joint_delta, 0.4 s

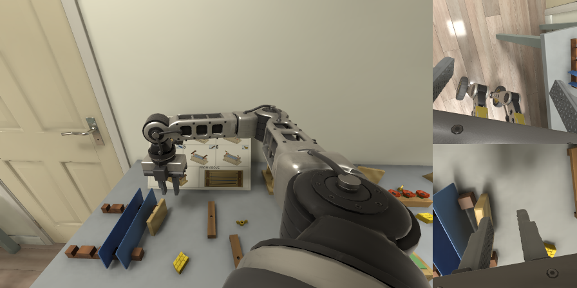R joints 85 65 -84 111 -92 92 105, 409 -292 964, 0 -1 -100, -86 -51 1, 28. L joints 145 72 -120 114 -67 85 -129, 398 288 1150, 28 -22 -94, 13 -96 26, 110. Torso joints 423. Base. Head -56 29. Camera 91 -75 1324, 49 -73 -48, -83 -56 0

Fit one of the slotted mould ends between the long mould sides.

R482425501456481486606500 L499502499503498498500500 T502 B500500500
